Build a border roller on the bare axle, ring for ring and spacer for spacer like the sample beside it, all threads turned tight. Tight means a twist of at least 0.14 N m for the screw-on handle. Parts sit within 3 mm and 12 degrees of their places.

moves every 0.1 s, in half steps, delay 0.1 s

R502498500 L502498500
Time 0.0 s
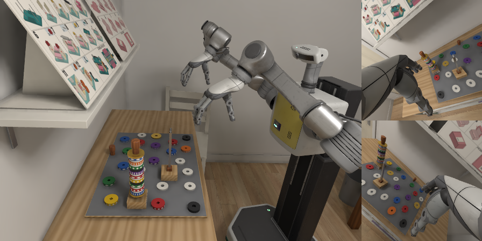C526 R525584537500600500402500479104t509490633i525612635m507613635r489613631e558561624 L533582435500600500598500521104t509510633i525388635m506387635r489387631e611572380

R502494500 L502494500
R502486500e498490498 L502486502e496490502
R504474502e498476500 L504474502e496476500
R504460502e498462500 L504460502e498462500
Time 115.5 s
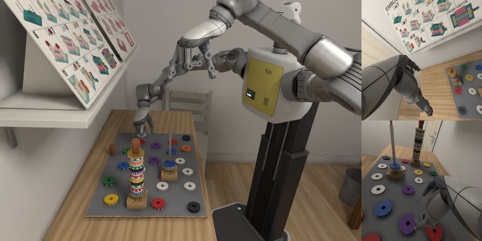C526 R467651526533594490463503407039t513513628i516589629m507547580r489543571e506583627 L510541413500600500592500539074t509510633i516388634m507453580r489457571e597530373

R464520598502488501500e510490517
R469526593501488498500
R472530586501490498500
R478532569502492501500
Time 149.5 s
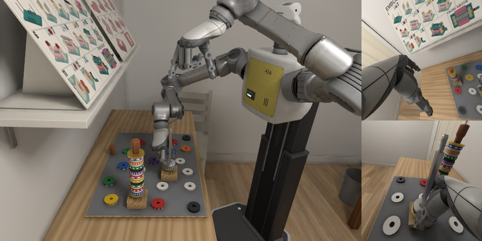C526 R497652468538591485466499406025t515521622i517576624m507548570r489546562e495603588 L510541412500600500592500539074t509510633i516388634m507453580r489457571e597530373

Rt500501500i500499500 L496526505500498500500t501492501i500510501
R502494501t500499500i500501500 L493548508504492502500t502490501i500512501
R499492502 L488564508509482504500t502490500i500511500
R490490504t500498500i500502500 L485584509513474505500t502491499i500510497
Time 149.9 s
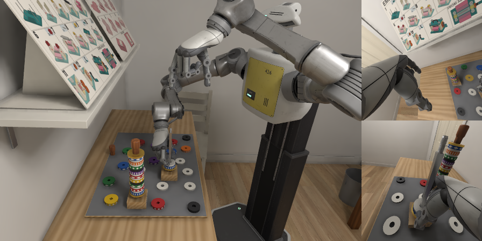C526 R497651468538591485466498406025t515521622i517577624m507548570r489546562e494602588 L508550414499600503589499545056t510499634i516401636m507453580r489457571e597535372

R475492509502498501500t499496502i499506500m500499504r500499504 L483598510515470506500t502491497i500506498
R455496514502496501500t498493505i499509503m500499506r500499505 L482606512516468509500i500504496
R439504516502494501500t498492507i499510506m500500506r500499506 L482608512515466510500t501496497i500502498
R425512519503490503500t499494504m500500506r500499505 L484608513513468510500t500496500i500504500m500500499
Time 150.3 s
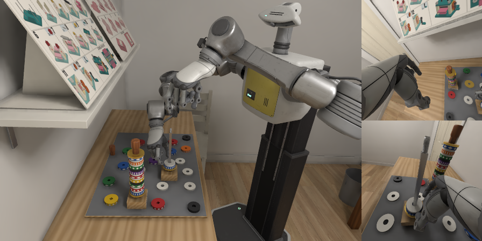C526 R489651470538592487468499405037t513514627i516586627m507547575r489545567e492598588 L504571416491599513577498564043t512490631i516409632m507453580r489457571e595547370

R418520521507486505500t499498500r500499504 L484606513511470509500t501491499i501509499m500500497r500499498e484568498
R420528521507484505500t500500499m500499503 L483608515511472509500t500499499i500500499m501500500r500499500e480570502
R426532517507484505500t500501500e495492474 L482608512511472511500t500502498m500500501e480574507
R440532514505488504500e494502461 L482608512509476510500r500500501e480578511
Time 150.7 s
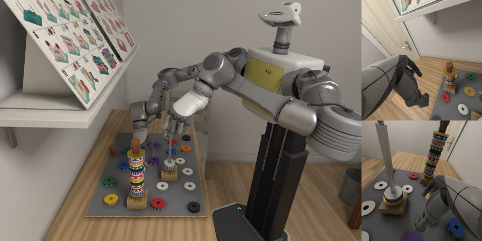C526 R472657474536593494479503402039t513513628i516589630m507547580r489544571e490593583 L500594418481596519562496579038t513486630i517412631m507453580r489456571e591561371

R455528510503492503500 L484608513507478509500e482582512
R474522507503494503500 L484606513505482509500e482580517
R489518506 L484608513504484506500e484580519
R497508503 L483606515502490505500e485576522
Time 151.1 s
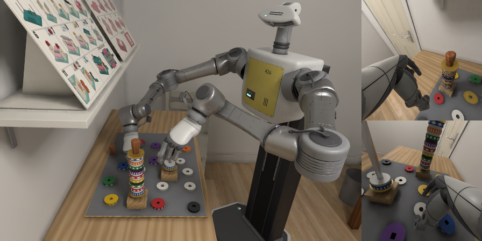C526 R465662476535594498483504402039t513513628i516589630m507547580r489544571e490594578 L495617421474594520551496586041t513488629i516410631m507453580r489456571e588577374

L481608514e486572524
L482608512e490566524
L482606512e492564525
L485604511e491562527
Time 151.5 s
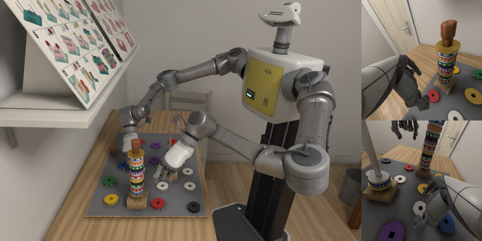C526 R465663476535594498483504402039t513513628i516589630m507547580r489544571e490595578 L491640423472594520549496587041t513488629i516410631m507453580r489456571e586591379

L485600511e491558529
L485586509e491548527
L489568506
L494546504
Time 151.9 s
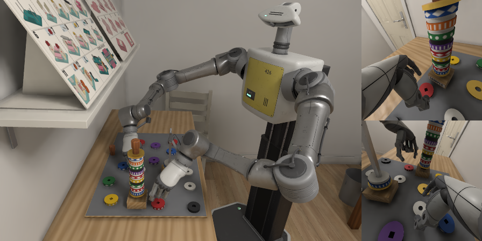C526 R464663476535594498483504402039t513513628i516589630m507547580r489544571e490595578 L488659425473594520549496587041t513488629i516410631m507453580r489456571e585601384

R504498502 L498528504
hold
L502502501
hold
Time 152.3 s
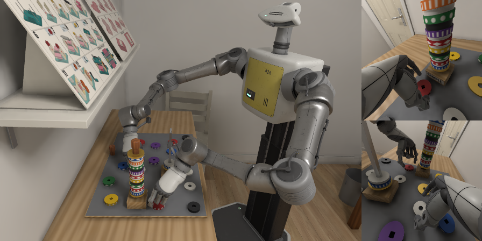C526 R465663476535594498483504402039t513513628i516589630m507547580r489544571e490595578 L487663425472594520549496587041t513488629i516410631m507453580r489456571e585604385

hold
hold
hold
L502496501
L504496502
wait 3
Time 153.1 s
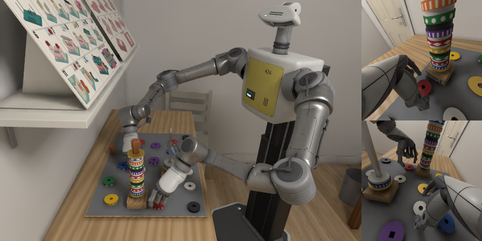C526 R465663476535594498483504402039t513513628i516589630m507547580r489544571e490595578 L487662425472594520549496587041t513488629i516410631m507453580r489456571e585604385

L502514501t501496496i500504496
L502532501500498500500t501495495i500505495
L504534502t501495495i500505495
L502522501t501497496i500505496
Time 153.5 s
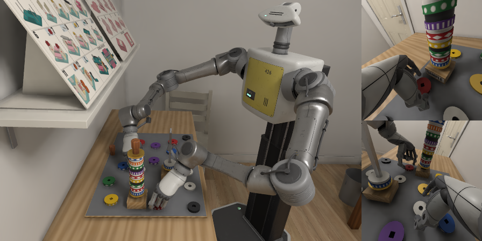C526 R465663476535594498483504402039t513513628i516589630m507547580r489544571e490595578 L487667426472594520548496587033t514484625i516415626m507453580r489456571e586607386

L502512501500500500500t501497498i500505498e497500503
L502506501i500499500
Lt499501503i500501500
Lt500497503i501505499m500500498r500500498
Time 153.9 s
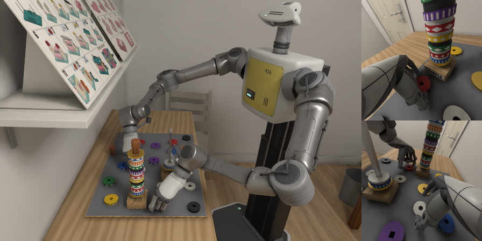C526 R465663476535594498483504402039t513513628i516589630m507547580r489544571e490595578 L488669425472594520548496587032t514483623i516417624m507453580r489456571e586607387

L502500501t500492502i501510498m500500496r500500497
Lt500489500i501510498r500500497
L502498501t500488498i501510497m500500497r500500497
L502494501t501488496m500500497r500500497
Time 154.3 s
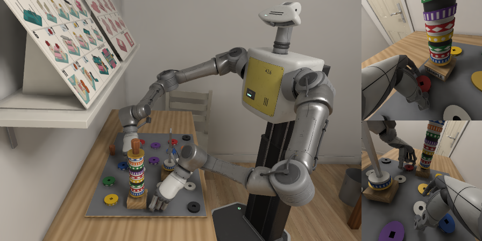C526 R465663476535594498483504402039t513513628i516589630m507547580r489544571e490595578 L488669425472594520548495587030t514482625i517420624m507453576r489456568e586607386

L503480503500504500500t501488496m500500497r500500497
L506464507500512500500t501489496m500500497r500499497
L510446513500518500500t501489498m500500497r500499497
L513434521500524500500t501490498m500500497r500499497e504456474
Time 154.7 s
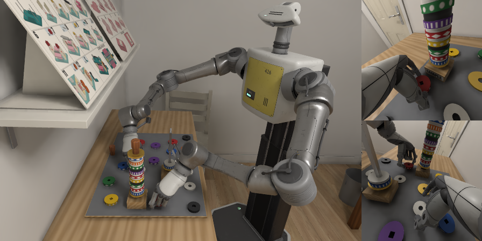C526 R465663476535594498483504402039t513513628i516589630m507547580r489544571e490595578 L489663427474594522555495584029t514481623i516419624m507453572r489455564e587603384

L517424528500532500500t500490498m500500497r500499497e503446471
L518418535500536500500t500490498m500500497e503440471
L518414542500538500500t500490498m500499498r500499498e502440475
L515412547502538501500t500490499m500499498r500499499e498440480
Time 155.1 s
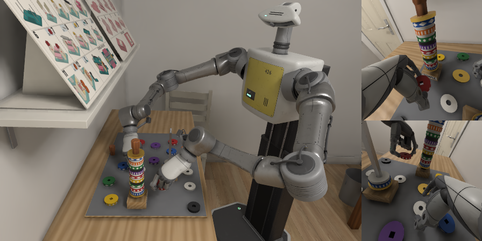C526 R465663476535594498483504402039t513513628i516589630m507547580r489544571e490595578 L492647434480594527573496568029t514481623i517419624m507453569r489454561e588592378

L514412551503538499500t500489499e492438484
L513412553501540498500t500489499e485436490
L512408557500540500500t500489498e484434491
L511406558500538500500t500489498
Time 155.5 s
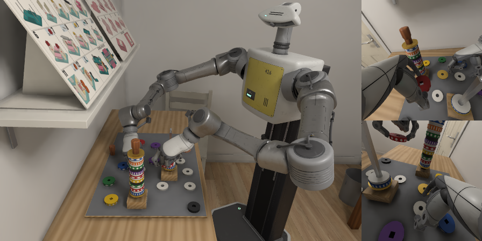C526 R465663476535594498483504402039t513513628i516589630m507547580r489544571e490595578 L495629444488594532589496546030t514482623i517419623m507452568r489453560e586579375

L510408560501536498500t500489498
L511414558501536498500t500489498
L509426551502532501500t500489498
L508444540502524501500t500489498
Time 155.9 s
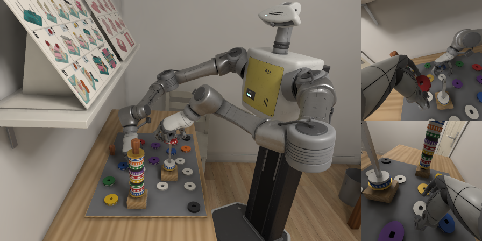C526 R465663476535594498483504402039t513513628i516589630m507547580r489544571e490595578 L497612456496594534597496522030t514481623i517419623m507452568r489453560e582567375

L505464526500516500500t500489498
L504482512500510500500t500489498
L502492505500506500500t500489498
L502498501t500489498
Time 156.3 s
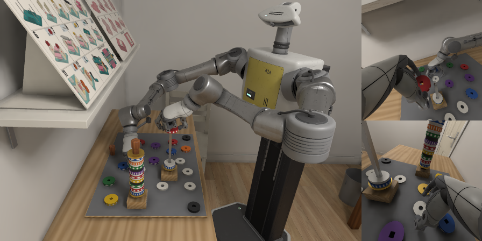C526 R465663476535594498483504402039t513513628i516589630m507547580r489544571e490595578 L497607460499594534599496514030t514481623i517419623m507452568r489453560e580563376

Lt500489498
Lt500489498
Lt500489498
Lt500489498
L503500510t500489498i501510498e489496506
L501500524t500489498
L498500538499502502500t500489498
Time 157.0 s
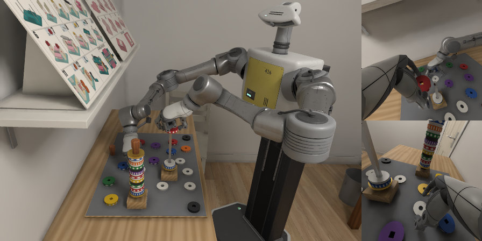C526 R465663476535594498483504402039t513513628i516589630m507547580r489544571e490595578 L497607461499594534599496514030t514481623i516419624m507452568r489453560e579563377

L498502542497502503500t500490498
L500502537t500490498
L500502526499500502500t500490498
L501506513499500502500t500490499
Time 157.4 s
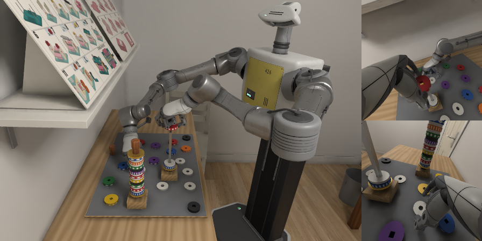C526 R465663476535594498483504402039t513513628i516589630m507547580r489544571e490595578 L497608468498594533599497513030t514481623i516419624m507452568r489453560e573565380

L502514505t500490499
L504518502t500490499
L502518501t500489498
L502520501t500489498
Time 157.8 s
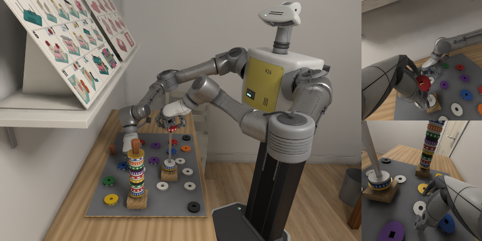C526 R465663476535594498483504402039t513513628i516589630m507547580r489544571e490595578 L497611469498595533599498513030t514481623i516419624m507452568r489453560e572568381

L502520501t500489498
L504520502t500489498
L504522502t500489498
L502530501t500489498
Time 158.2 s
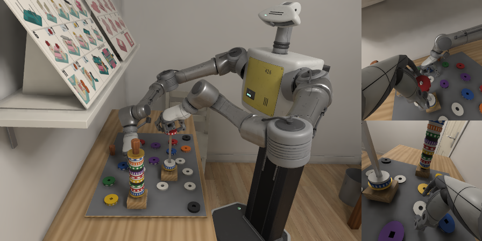C526 R465663476535594498483504402039t513513628i516589630m507547580r489544571e490595578 L497615469498595533599498513030t514481623i516419624m507452568r489453560e573572381

L502542501502500501500t500489498
L502560501t500490498e511546500
L503578499502500501500t500490498e510554506
L504590502t500490498e511562509
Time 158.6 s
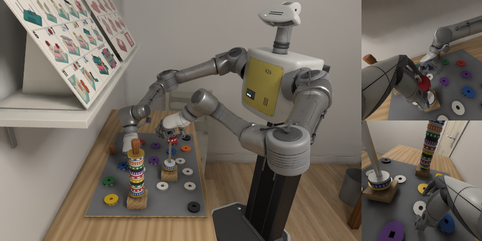C526 R465663476535594498483504402039t513513628i516589630m507547580r489544571e490595578 L496626469498594534599498513030t514481623i516419624m507452568r489453560e574580382

L504590502t500490498
L504584502t500490498
L502568501t500490498
L502552501t500490498
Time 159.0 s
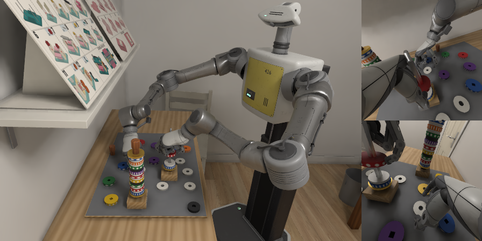C526 R465663476535594498483504402039t513513628i516589630m507547580r489544571e490595578 L497644469498594534599498512030t514481623i516419624m507452568r489453560e577593384

L502534501t500490499
L502518501t500490499
L502506501t500490499
L502500501t500489498
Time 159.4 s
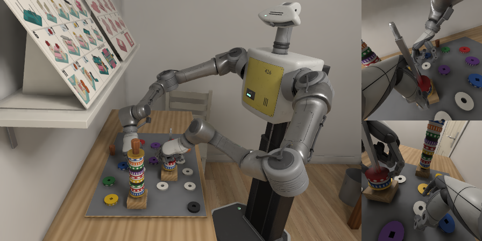C526 R465663476535594498483504402039t513513628i516589630m507547580r489544571e490595578 L496651469498594534599498513030t514481623i516419624m507452568r489453560e578597385

Lt500489498
Lt500489498
R502506501t501503497i501497497 Lt500495499i501505499
R502522501t501504495i500495495 Lt500500501i500501500
R502532501t501504495i500496495 L502496501t500501501i500499500
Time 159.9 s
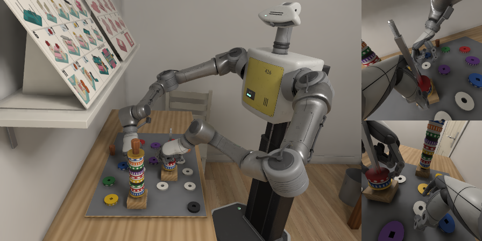C526 R465664476535594498483504402036t513515627i516587628m507547580r489544571e490596578 L497651469498594534599498513030t514482623i517419624m507452568r489453560e578597385

R502528501t501503497i500496497 L502492501t500501501
R503518499i501495498 L503488493t500501502i500499500
R502510501499500502500t501502499 L507486477i500499500e509478484
R502504501i500496500 L515488459t499505505i500495505m500500501e524470473
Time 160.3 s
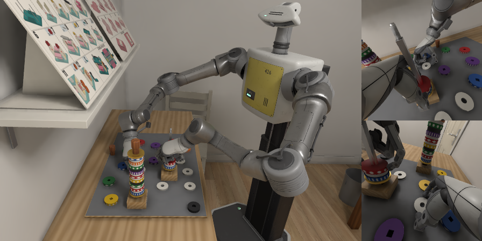C526 R464669476535594498483504402029t514518623i517581624m507547580r489544571e491599576 L497650468498594534599498513033t514484625i516417624m507452568r489453560e579595384

Rt501503500i499500500 L523492438500498500500t499504504i500494506m500501506r500502505
Rt501504500 L536502422500496500500t500502502i500496504r500503507
Rt500500501i500499500 L545510410501494498500t500501500m500500507r500502508
Rt500502500i501495499m500500499r500500499 L553518407501492498500t500500499m500500507r500501506
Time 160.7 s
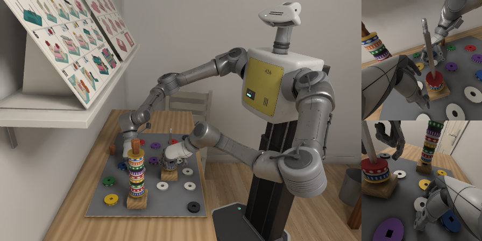C526 R464670476534594498483504401026t515521622i517580623m507547580r489544571e491599576 L502649455497594534599498515039t513487629i516411629m507453573r489456566e592590375

Rt500503500i501494499m500500497r500500497 L556524406501490498500m500500506e588478465
R501498503t500504499 L558528411501490498500r500500502e585480472
R501496503t500505499i500494499m500500497r500500497 L556532417501490498500e580484479
R501494503t500505499m500500497r500501497 L551534428501490498500r500500501e569488485
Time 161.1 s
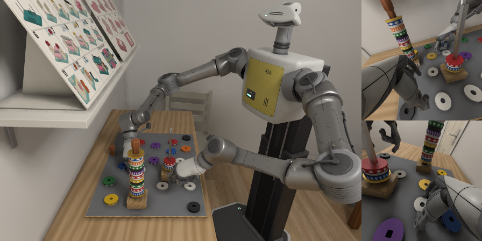C526 R464669476534594498483504402026t515520622i517578623m507547577r489544568e491599576 L513654435496594534598497521039t513487628i516411629m507453580r489456570e611586369

R504492502t500505499i501495499 L543534442501490498500
R503492503t500505499i501495499m500500498 L531528461
R501490503t500506499i501494499m500501498r500500499 L518522477500496500500
R501482503t500507499m500501498r500500498 L508514490
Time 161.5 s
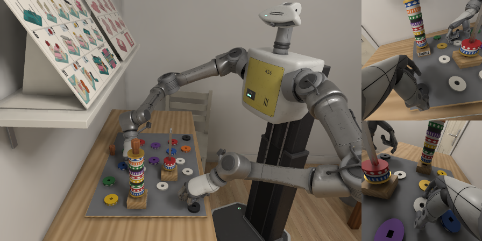C526 R465668476534594498483504402025t515521622i517577623m507547574r489545566e491598577 L521661424495594534596496526039t513487628i516411629m507453580r489456571e621586368

R504472502t501508498i501493498m500501497
R508454501t501509498i501492498m500500497r500501498
R516436498t500506499i500495499m500500497r500501498
R524420499500502500500t500506499
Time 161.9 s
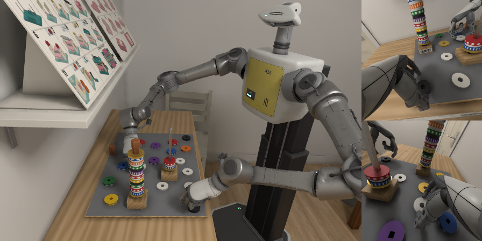C526 R465661476534594498483504402024t515522622i517576623m507548571r489545563e489594579 L521663423494594534596496527039t513487628i516411629m507453580r489456571e621587368

R534408497500506500500t500506499i500494498r500500498e486452523
R540398497500508500500t500507499i501493498m500501499r500501498
R543396496501510498500t500508499i501492498
R543398494501510498500t500509498i501491497m500500499
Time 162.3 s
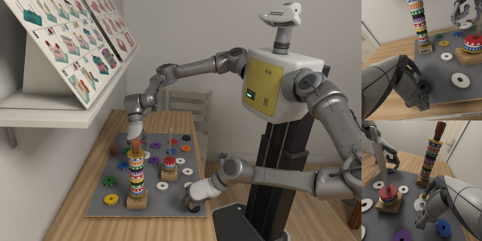C526 R472642475533594496479504402024t515522622i517576624m507549569r489546561e487583585 L522663423494594534596496527039t513487628i516411629m507453580r489456571e621587368

R543398494501510498500t501510498i502490497m500500499
R543400494500510500500t501510498
R543402494498510499500t501511498i502489497
R542414493499508497500t500511498e494456500
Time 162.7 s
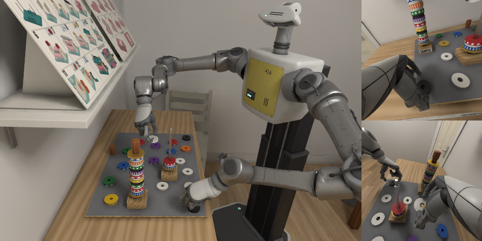C526 R481621473533594494471504404024t515522622i518576624m507549568r489547560e486574588 L521663423494594534596496527039t513487628i516411629m507453580r489456571e621587368

R535428495501506498500t501511498
R528446494500504500500t501511497i501489496
R520464498t501511497
R513480501t501511497
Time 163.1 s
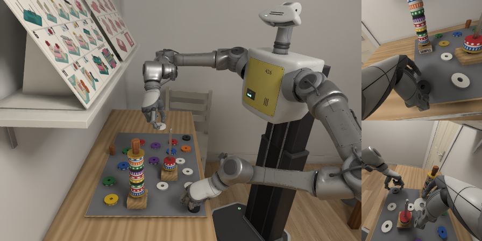C526 R488608471533594492467504406024t515522622i517576624m507549568r489547560e485567588 L522663423494594534596496527039t513487628i516411629m507453580r489456571e621587368

Rt501507498i501492497
Rt501505499i501495498
Rm500500501r500499501
hold
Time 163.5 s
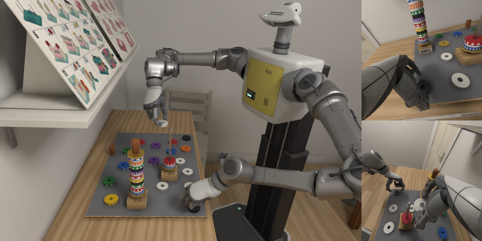C526 R488606471533594492467504406025t515522622i517576624m507549568r489547561e485567588 L521663423494594534596496527039t513487628i516411629m507453580r489456571e621587368

R509498499498502499500m500499502r500499502
R524500495494502498500
R535500493493500497500
R541500491492500499500
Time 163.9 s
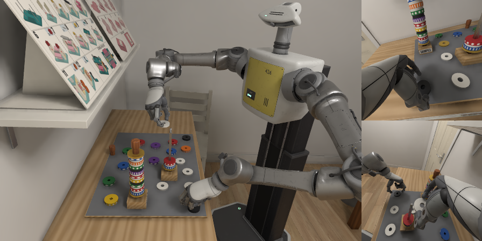C526 R492607470534593489466502406024t515522622i517576624m507548570r489546562e485569588 L521663423494594534596496527039t513487628i516411629m507453580r489456571e621587368

R535500493492500499500
R524502495
R513506499496500498500
R506512500
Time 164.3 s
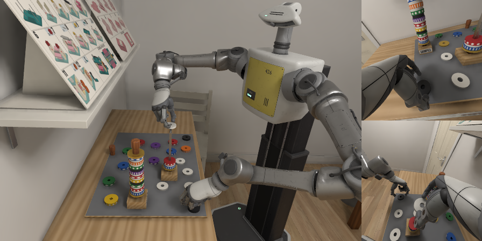C526 R497607468535593486466498406024t515522622i517576624m507548570r489546562e485572588 L522663423494594534596496527039t513487628i516411629m507453580r489456571e621587368

R503518503
R501520503
R501520503
R501520503
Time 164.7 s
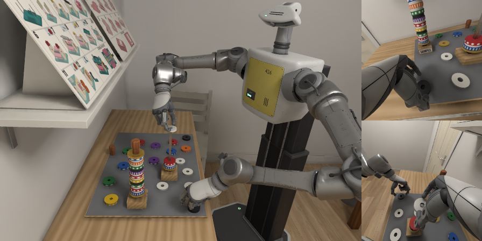C526 R498611468535593485466498406024t515522622i517576624m507548570r489546562e486575588 L521663423494594534596496527039t513487628i516411629m507453580r489456571e621587368

R501520503
R501520503
R503526503
R503538503
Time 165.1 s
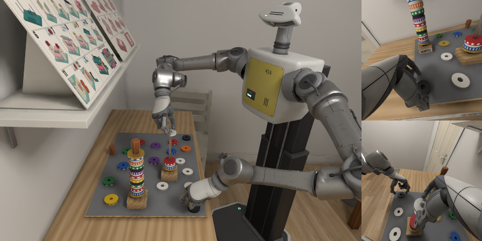C526 R498616468535593485466498406024t515522622i517576624m507548570r489546562e487578589 L522663423494594534596496527039t513487628i516411629m507453580r489456571e621587368

R503554503
R502570501
R502582501
R501586503e512544496
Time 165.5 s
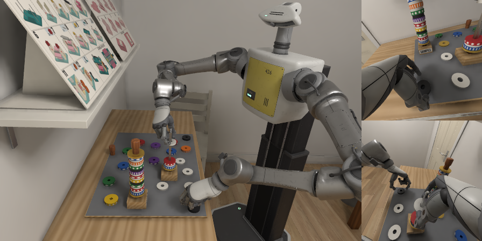C526 R498630468535593486466498406024t515522622i517576624m507548570r489546562e489587588 L522663423494594534596496527039t513487628i516411629m507453580r489456571e621587368

R503578503e512540496
R503564503t501507499i501493498m500500499r500500499e512538496
R503548503t501508499i501492498m500501499r500501499e510532496
R501532503t501505499i500495498e508522497
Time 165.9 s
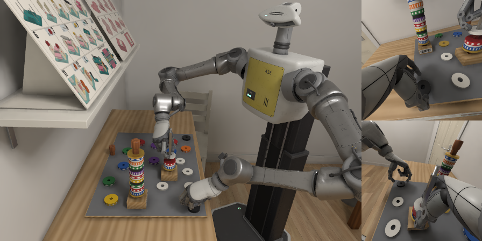C526 R498645468535592486466498406024t515522622i517576624m507548569r489546562e491595588 L522663423494594534596496527039t513487628i516411629m507453580r489456571e621587368

R501518503
Rm500500501r500499501
Ri501495499
hold
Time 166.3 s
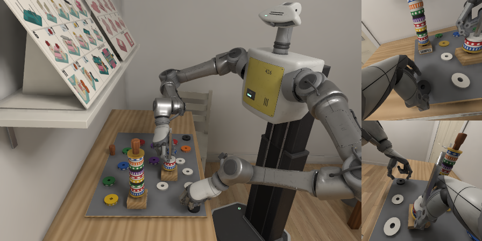C526 R498647468535593485466498406024t515522622i517576624m507549570r489546562e492596588 L522663423494594534596496527039t513487628i516411629m507453580r489456571e621587368

hold
Rt500502500i500497499
Rt500499500i500500499
Ri500501500
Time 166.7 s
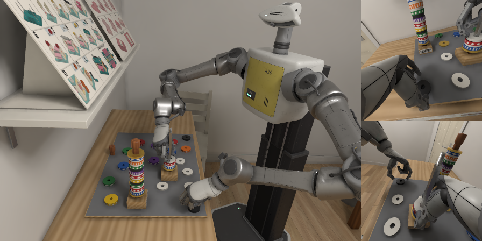C526 R498647468535593485466498406025t515522622i517576624m507548570r489545562e492596588 L522663423494594534596496527039t513487628i516411629m507453580r489456571e621587368

Rt500499500
Rt499498500i499504500m500499502r500500502
Rt499495503i499507501m500499505r500499505
Rt498493505i499510505m500499507r500499506
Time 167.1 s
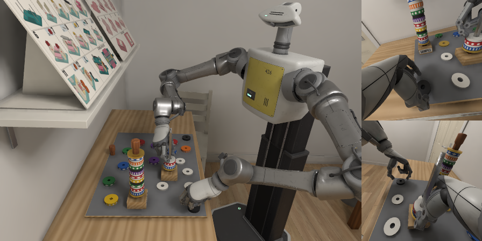C526 R498647468535593485466498406028t514519623i517580624m507548572r489545565e492596588 L522663423494594534596496527039t513487628i516411629m507453580r489456571e621587368

Rt498491508i500509507m500500506r500499505
Rt498492505i500506505m500500505r500499504
Rt499498502
hold
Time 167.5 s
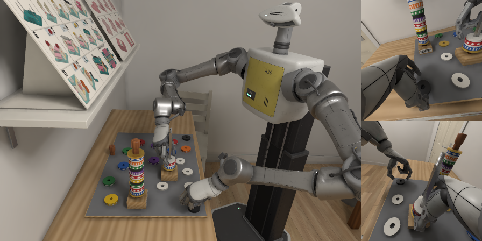C526 R498647468535593485466498406042t512510630i516590631m507547579r489543570e492596588 L522663423494594534596496527039t513487628i516411629m507453580r489456571e621587368

hold
R501496503
R501492503m500500501
R492490503
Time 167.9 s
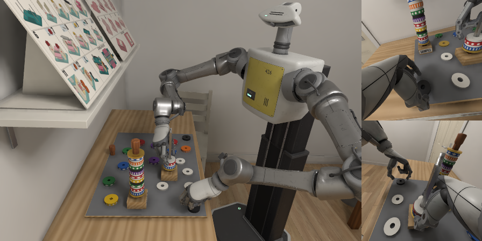C526 R498647468535593485466498406041t513512630i516590631m507547580r489543571e492596588 L521663423494594534596496527039t513487628i516411629m507453580r489456571e621587368

R478488506
R457490506500502500500
R435494501502508501500
R416500494502514501500
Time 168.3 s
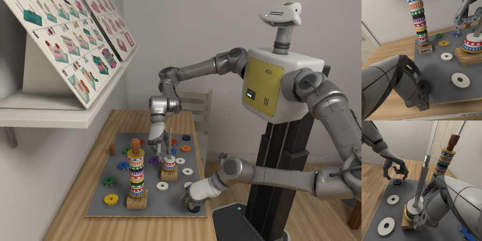C526 R489645469535593485464498407041t513512630i516590631m507547580r489543571e490592588 L522662423494594534596496527039t513487628i516411629m507453580r489456571e621587368

R402508486502520501500
R396514479504526502500
R396518475504528502500
R397522471504528502500
